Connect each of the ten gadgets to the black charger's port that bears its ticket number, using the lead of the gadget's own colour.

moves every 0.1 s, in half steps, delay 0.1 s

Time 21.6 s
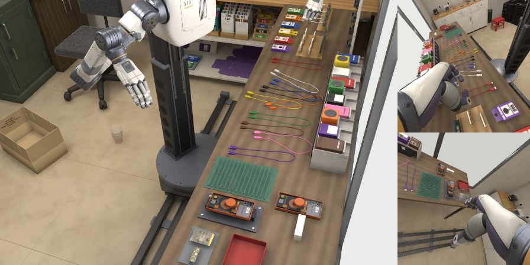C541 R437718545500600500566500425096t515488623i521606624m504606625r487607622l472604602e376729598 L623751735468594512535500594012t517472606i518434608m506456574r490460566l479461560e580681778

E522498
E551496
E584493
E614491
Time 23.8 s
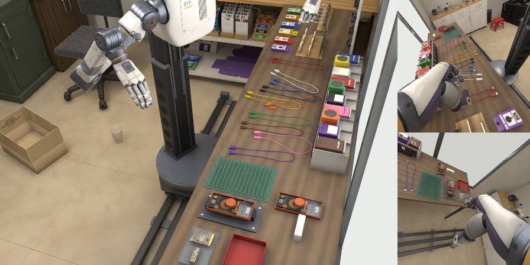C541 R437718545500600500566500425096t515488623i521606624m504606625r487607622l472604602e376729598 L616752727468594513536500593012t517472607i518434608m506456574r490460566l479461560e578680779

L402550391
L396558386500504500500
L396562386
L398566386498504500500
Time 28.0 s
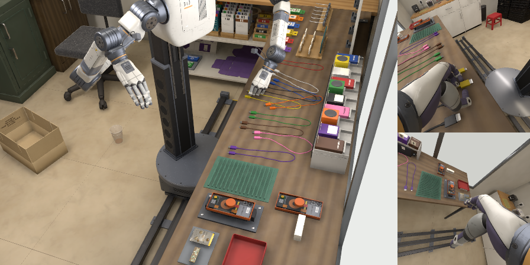C541 R437718545500600500566500425096t515488623i521606624m504606625r487607622l472604602e376729598 L552812667469594515544500590012t518472606i518434608m506456574r490460566l479461560e595721745

hold
L500504500
L502502502i500505500
hold
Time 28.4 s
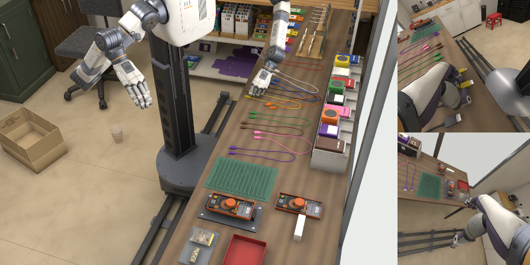C541 R437718545500600500566500425096t515488623i521606624m504606625r487607622l472604602e376729598 L552812667469594515544500590006t518469606i518437607m506457574r490460566l479461560e595721745

L500504502i500500501
Lt500500499i501502499r500500499l500500499
L500504502t500497498i501504498m500500497r500500497l501500498
Lt500495498i501507497l501500497
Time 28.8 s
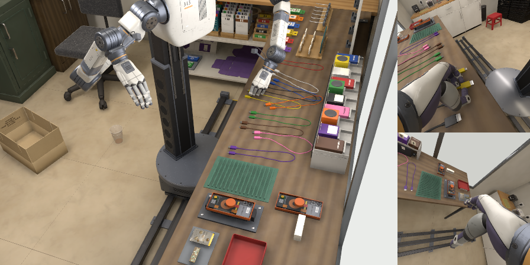C541 R437718545500600500566500425096t515488623i521606624m504606625r487607622l472604602e376729598 L553812667469594515544500590005t518468606i518439607m506457574r490460566l478461559e595721745

Lt500495498m500500497r500500497
Lt500493498i501508497m500500497r500500497l501500497
Lm500500497r500500497
Lm500500497r500500497l500499498
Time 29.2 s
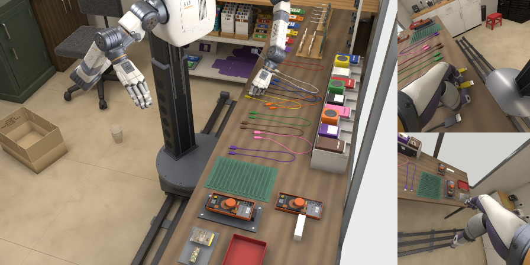C541 R437718545500600500566500425096t515488623i521606624m504606625r487607622l472604602e376729598 L552812667469594515544500590004t518467606i518440607m506456570r490460562l479461556e595721745

Lm500500497r500500497l500500498
hold
Lm500500497r500499497l500499498
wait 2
L500498500t501493497m500499498r499499499l500499499
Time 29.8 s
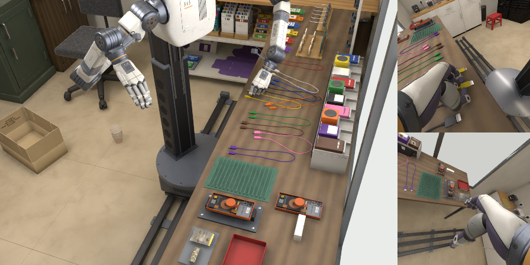C541 R437718545500600500566500425096t515488623i521606624m504606625r487607622l472604602e376729598 L552812667469594515544500590004t518467606i518440607m506456565r490459557l479460552e595721745

L500494502
L500484502t500494497i501507497r500499499l500499499
L500476500t500497498i501504498r500498499
L502470500500492500500t500498499m500500501r500499500
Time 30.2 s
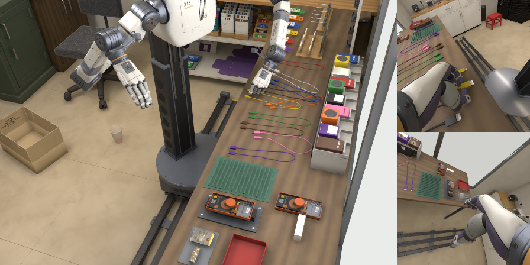C541 R437718545500600500566500425096t515488623i521606624m504606625r487607622l472604602e376729598 L552811667469594515544500590004t518467606i518440608m506455563r490458556l478459551e595720746

L506468501500482500500l500500501
L515462507500468500500m500500502r500500501
L523460512500456500500r500500501
L532464517500448500500
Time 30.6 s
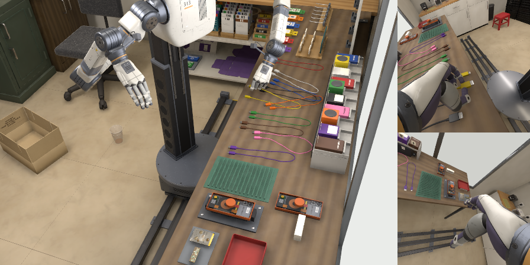C541 R437718545500600500566500425096t515488623i521606624m504606625r487607622l472604602e376729598 L554804667468594511532500595004t518467606i518440608m506455564r490458557l478458552e595715751

L536472516500446500500
L538476516500446500500e477470551
L536482514500450500500e475480547
L536488516500452500500e476484539
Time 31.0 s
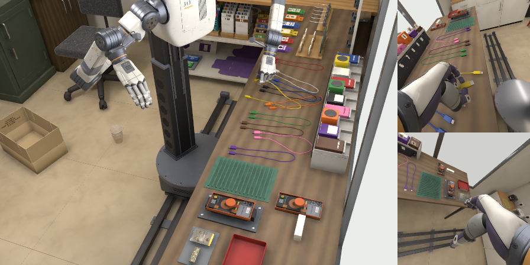C541 R437718545500600500566500425096t515488623i521606624m504606625r487607622l472604602e376729598 L561797670466594499495500600004t518467606i518440608m506455565r490458557l478458552e592706761

L538490514500452500500
L538492516500452500500
L542492516500450500500
L542494516500448500500
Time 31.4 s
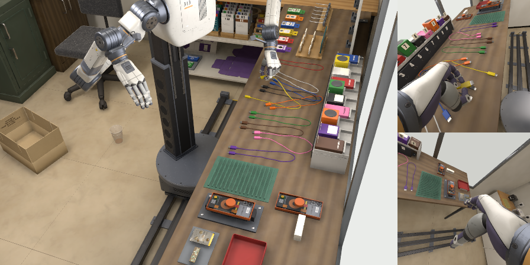C541 R437718545500600500566500425096t515488623i521606624m504606625r487607622l472604602e376729598 L569795673469594488462500593004t518467606i518440608m506455565r490458557l478458552e588702768

L548496517500442498500l501501501
L558496520498430498500
L565496522498422498500
L569500523500420498500t500497498i500505497m500500499l500500499
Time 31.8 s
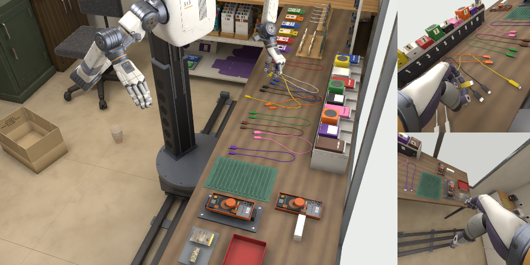C541 R437718545500600500566500425096t515488623i521606624m504606625r487607622l472604602e376729598 L579794677477594476428500569004t518467606i518440608m506455565r490458557l478459553e587699770

L568504521500420500500t501496498i501506497r500500499l500499499
L568506521500420500500t500495498m500500498
L570508521502420500500t500494497i501507496r500499499l500499499
L570510519502420500500t500493497i501508496
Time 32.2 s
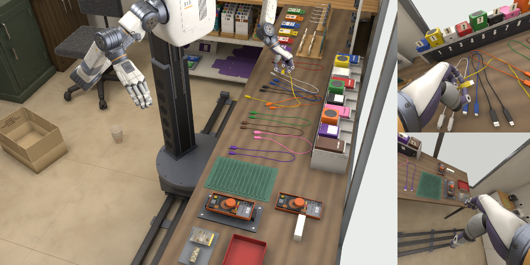C541 R437718545500600500566500425096t515488623i521606624m504606625r487607622l472604602e376729598 L594794681494594466402501520004t519467606i518440608m506455564r490458557l478458552e585705771

L572514517502420500500
L572516517502420500500e487586469
L574516513502422500500
L575518510502422500500
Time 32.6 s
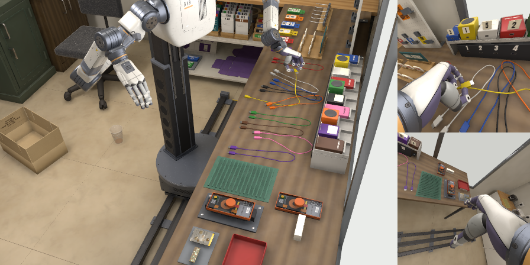C541 R437718545500600500566500425096t515488623i521606624m504606625r487607622l472604602e376729598 L610796685513594469407501464004t518467606i518440608m506455563r490457556l478458551e582720767

L575520506500424500500
L577522504500426500500
L570522499502434500500t500495497i501507496
L562522496502446500500t500494497e504548421
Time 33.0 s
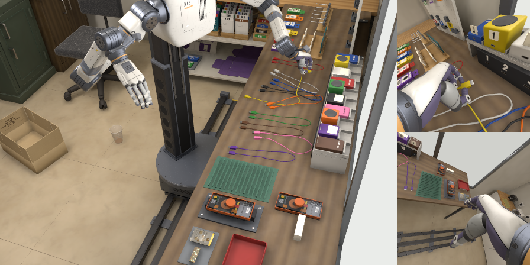C541 R437718545500600500566500425096t515488623i521606624m504606625r487607622l472604602e376729598 L626800687527594481439501421004t518467606i518440608m506455563r490457556l478458551e579738755

L550518493500460500500i502508496e507530435
L535514492500474500500i501507496e505518451
L519508494500484500500t500497499i501505498r500500499
Lt500498499i500504498
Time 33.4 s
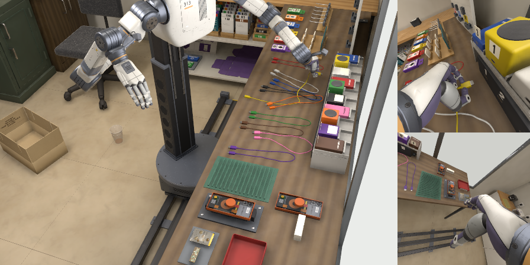C541 R437718545500600500566500425096t515488623i521606624m504606625r487607622l472604602e376729598 L637804687531595490467501406004t518467606i518440608m506455563r490457556l478458551e580746741

L502500500m500500501r500501501l501501501
Lm500500502
hold
hold
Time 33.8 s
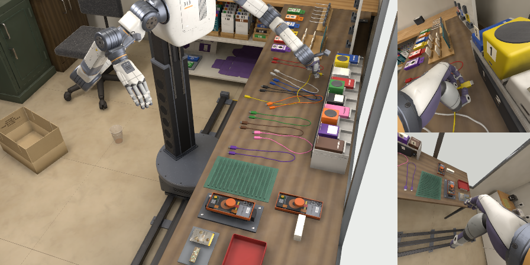C541 R437718545500600500566500425096t515488623i521606624m504606625r487607622l472604602e376729598 L638804686532594491469502405004t518467606i518440608m506455564r490458557l478459552e580746739

L510500495502500498500t500497498i501505497
L519500492504500498500m500500499
L525500489504502498500r499499499l500499499
L525500489m500500498
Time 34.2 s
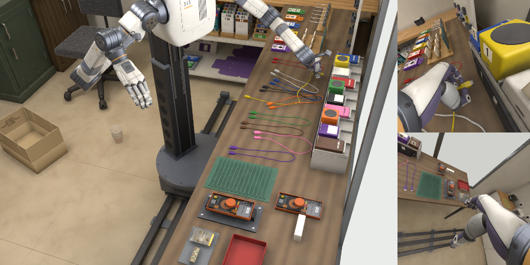C541 R437718545500600500566500425096t515488623i521606624m504606625r487607622l472604602e376729598 L640804686533594493469503405004t519467606i518440608m506455565r490458557l479459552e581746737

L521500492
L516500494
L512500497
L508500497
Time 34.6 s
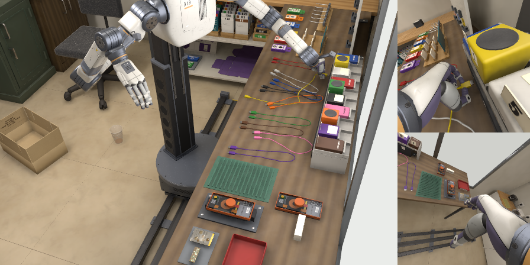C541 R437718545500600500566500425096t515488623i521606624m504606625r487607622l472604602e376729598 L644804684533594493469504405004t519467606i518440608m506455563r490457556l478458551e582746734

L508500497
L508500497
Lt500495498i501506497r500500499
Lt501494498i502508496
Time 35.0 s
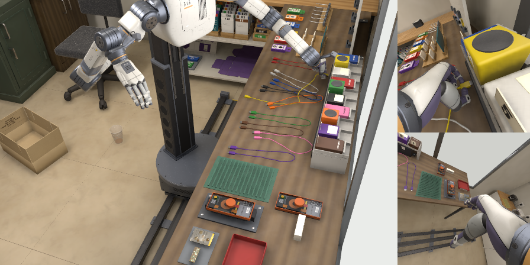C541 R437718545500600500566500425096t515488623i521606624m504606625r487607622l472604602e376729598 L646804683533594493469504405004t518467606i518440608m506455563r490457556l478458551e582746733

Lt501493497
Lt502492497i502510495
Lt501491496i501510494
Li501511494
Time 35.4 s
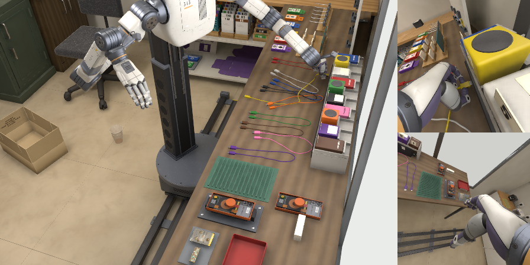C541 R437718545500600500566500425096t515488623i521606624m504606625r487607622l472604602e376729598 L646804683533594493469504405004t518467606i519440608m506455563r490457556l478458551e582746733

hold
L504500500t502490495
hold
hold
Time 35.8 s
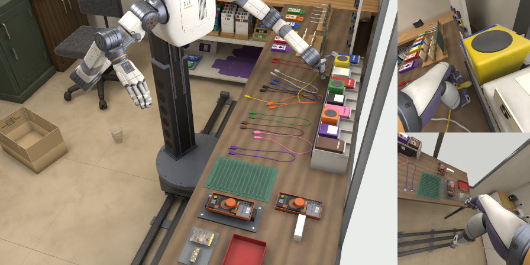C541 R437718545500600500566500425096t515488623i521606624m504606625r487607622l472604602e376729598 L646804683533594493469504405004t518467606i518440608m506455563r490457556l478458551e582746733

Lt503483491i504517489
L504500500500502500500t503480489i504519487
Lt503479488i505520487
L506500499500502500500
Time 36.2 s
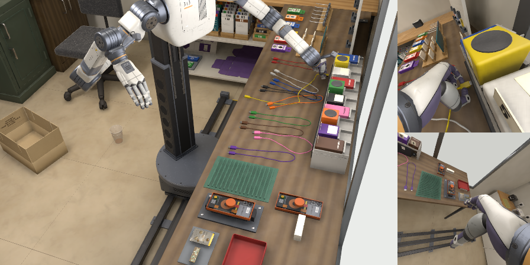C541 R437718545500600500566500425096t515488623i521606624m504606625r487607622l472604602e376729598 L646804683533594493468504405004t518467606i518440608m506455563r490457556l478458551e582746733

hold
hold
L508500497
L510500497500498498500
